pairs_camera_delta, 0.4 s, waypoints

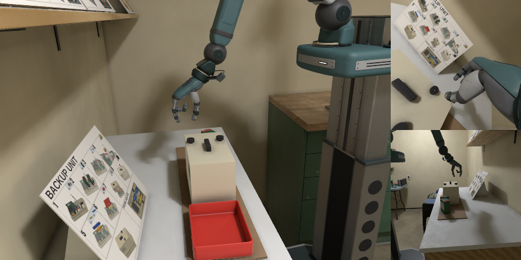R -32 -41 1075, 4 93 36, -97 13 -20, 24, tips 15 20 124, 15 73 125, 6 44 75. Camera 587, -5 -94 -35

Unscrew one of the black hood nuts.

position x=+15 y=+52 z=+4 rotation rx=+0.0 ry=-2.3 rz=-0.4 grip=-1 thumb thumb_x=+0 thumb_y=+0 thumb_z=+0 index index_x=+0 index_y=+0 index_z=+0 middle middle_x=+0 middle_y=+0 middle_z=-1
